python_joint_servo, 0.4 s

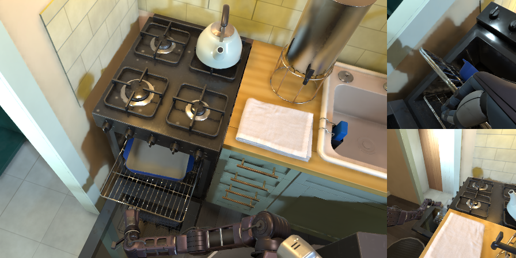R joints 36 -2 -9 43 -64 -79 97, 580 -271 511, 13 -46 -88, 24 -84 48, 0, tips 12 33 104, 18 40 105, 3 41 104, -11 42 102, -23 43 92. Torso joints 424. Camera 351 84 1869, -1 -52 -85, -99 -10 7
arm.servo_j([0.624, -0.040, -0.164, 0.750, -1.110, -1.371, 1.698])
arm.gripper.move(0.000)
arm.move_thumb(0.012, 0.033, 0.104)
arm.move_index(0.018, 0.040, 0.105)
arm.move_middle(0.003, 0.041, 0.104)
arm.move_ring(-0.011, 0.042, 0.102)
arm.move_little(-0.023, 0.043, 0.092)
torso.move(0.424)

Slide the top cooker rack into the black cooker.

arm.servo_j([0.568, 0.063, -0.177, 0.852, -1.041, -1.347, 1.655])
arm.gripper.move(0.001)
arm.move_thumb(0.012, 0.037, 0.102)
arm.move_index(0.018, 0.041, 0.105)
arm.move_middle(0.004, 0.041, 0.104)
arm.move_ring(-0.011, 0.043, 0.102)
